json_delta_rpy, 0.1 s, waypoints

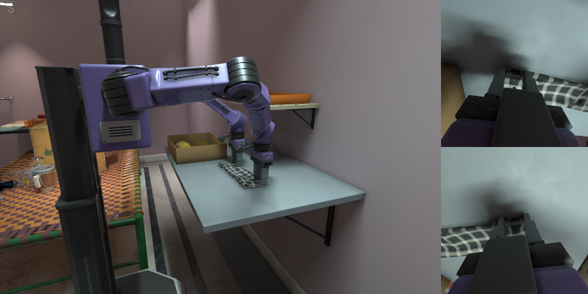R 538 -138 816, 0 0 -100, -1 -100 0, 40. L 541 90 816, 0 -1 -100, -1 -100 1, 40. Base. Camera 65 -902 1191, 35 90 -26, 93 -37 -1

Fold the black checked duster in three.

{"right": {"position": {"x": 0.2, "y": -4.6, "z": -1.3}, "rotation": {"roll": -0.2, "pitch": 0.1, "yaw": 0.0}}, "left": {"position": {"x": 0.1, "y": 5.5, "z": -2.2}, "rotation": {"roll": 0.0, "pitch": -0.7, "yaw": 0.0}, "grip": 0.43}, "base": {"forward": 0.3, "left": 0.0, "turn_left": 0.0}}
